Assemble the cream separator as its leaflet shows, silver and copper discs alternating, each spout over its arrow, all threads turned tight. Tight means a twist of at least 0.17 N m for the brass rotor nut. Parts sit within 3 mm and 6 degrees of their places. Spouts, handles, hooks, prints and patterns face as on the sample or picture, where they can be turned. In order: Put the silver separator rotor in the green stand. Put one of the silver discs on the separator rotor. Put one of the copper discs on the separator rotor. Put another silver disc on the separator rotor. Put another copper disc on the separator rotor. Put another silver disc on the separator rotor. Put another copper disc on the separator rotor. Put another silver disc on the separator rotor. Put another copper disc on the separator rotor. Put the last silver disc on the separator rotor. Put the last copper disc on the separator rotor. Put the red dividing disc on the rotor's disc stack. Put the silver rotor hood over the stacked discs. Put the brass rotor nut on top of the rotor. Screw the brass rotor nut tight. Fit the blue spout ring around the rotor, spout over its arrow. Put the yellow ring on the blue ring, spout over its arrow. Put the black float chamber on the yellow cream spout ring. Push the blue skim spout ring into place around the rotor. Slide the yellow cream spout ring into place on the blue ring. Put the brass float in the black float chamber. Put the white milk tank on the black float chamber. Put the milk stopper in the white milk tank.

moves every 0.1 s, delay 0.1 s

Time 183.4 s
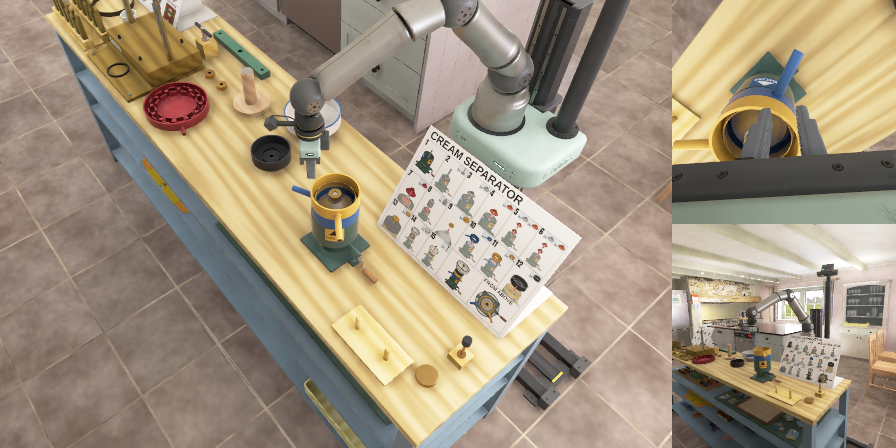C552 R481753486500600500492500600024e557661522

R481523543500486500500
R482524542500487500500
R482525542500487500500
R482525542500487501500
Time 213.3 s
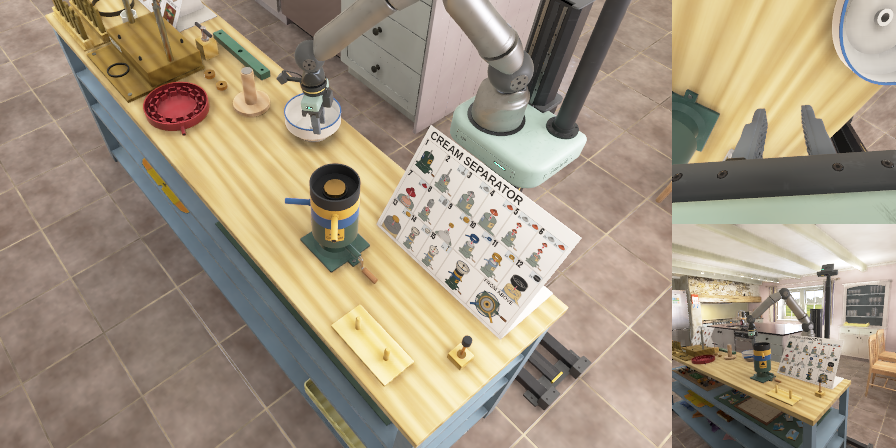C552 R486770542507600499517500599035e553657543

R494526537500483504500
R495527533500484503500
R496526527500487503500
R498521518500491502500
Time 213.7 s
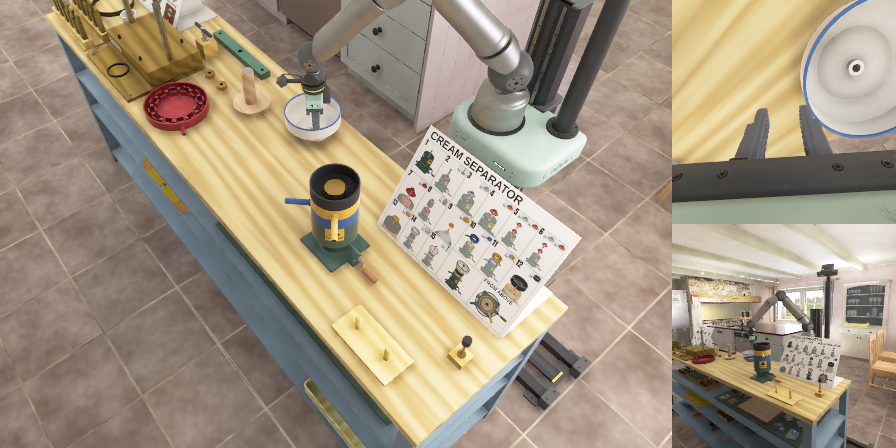C552 R484780556502600500494500600031e549660550

R499514509500495501500
R499508503500498501500
hold
hold
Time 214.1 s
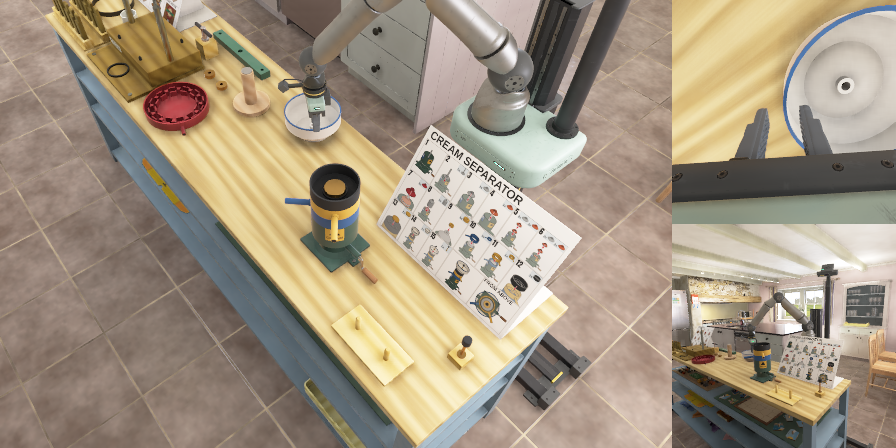C552 R483787561500600500485500599031e545663554

hold
R500506500
R500513500
R500517500
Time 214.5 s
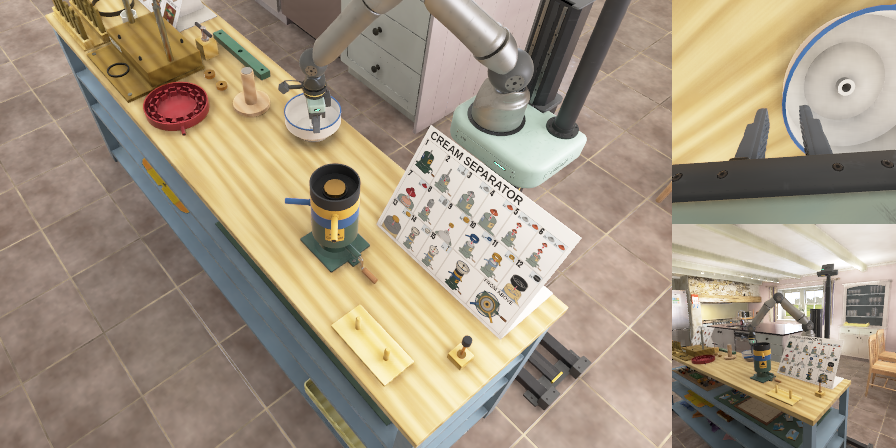C552 R483790561500600500485500599031e544665554

R500518501
R500514501
R500509500
hold
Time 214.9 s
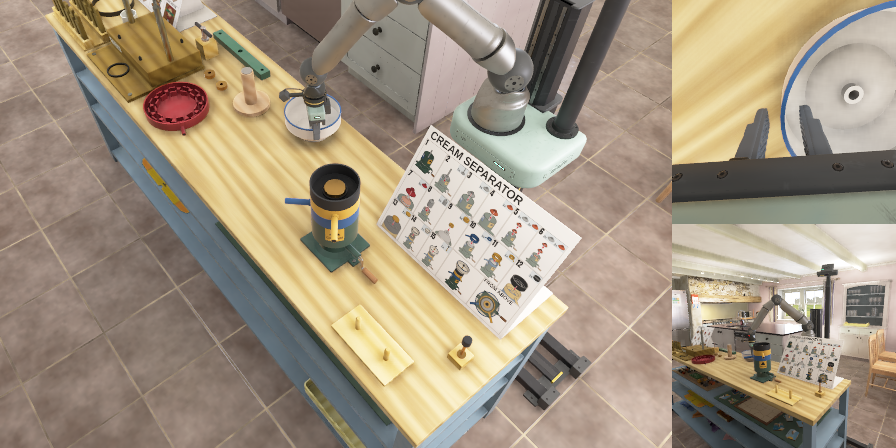C552 R483796562500600500485500599031e541668554

hold
R500500500500500500469
hold
hold
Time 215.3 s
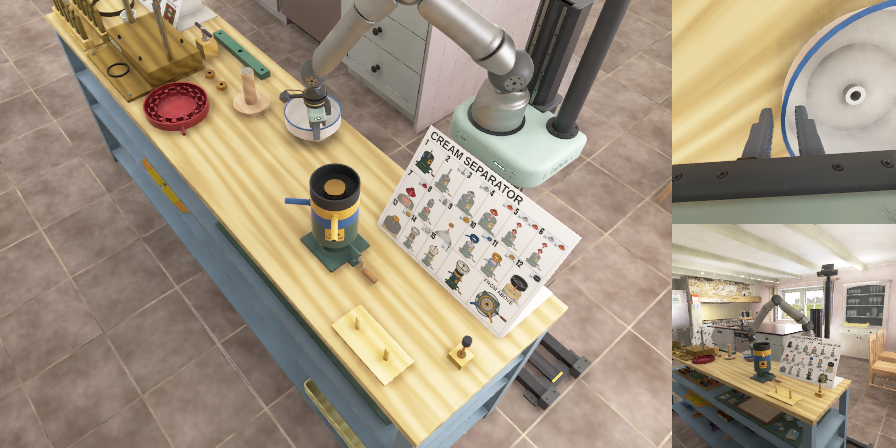C552 R483797562500600500485500599003e541669554

hold
hold
hold
R500491499
R500481497
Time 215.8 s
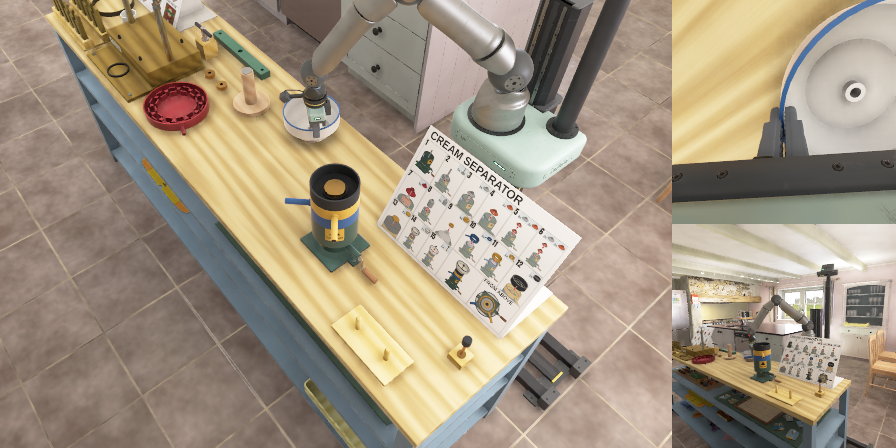C552 R483796562500600500485500599002e541668554

R502470488
R504461478
R505459471
R505462467
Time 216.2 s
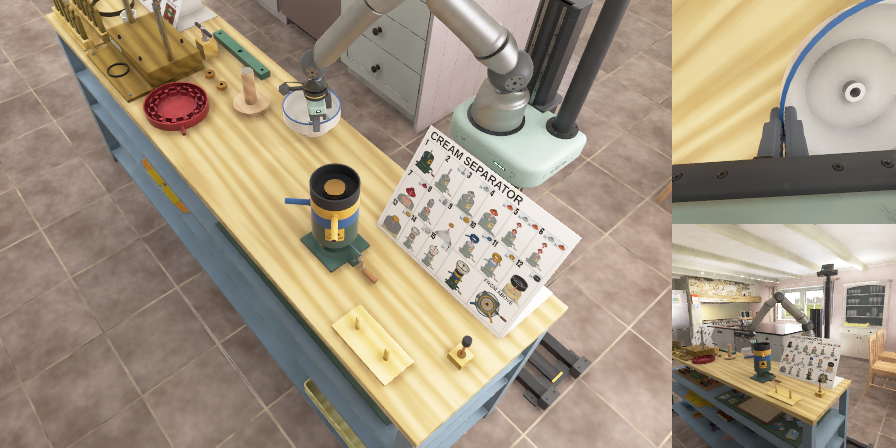C552 R484782555500600500485500599002e550659549

R505465464
R506465463
R506467462
R506468461
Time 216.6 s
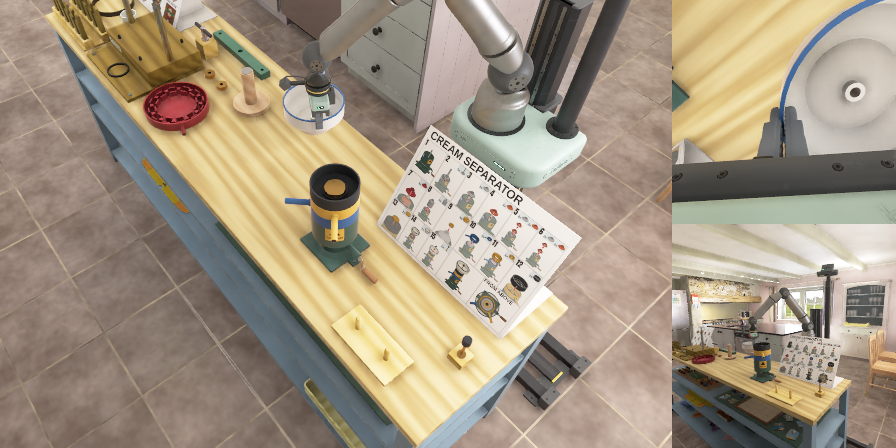C552 R487766538500600500485500599002e560652542

R506469460
R507469460
R506470459
R506471459
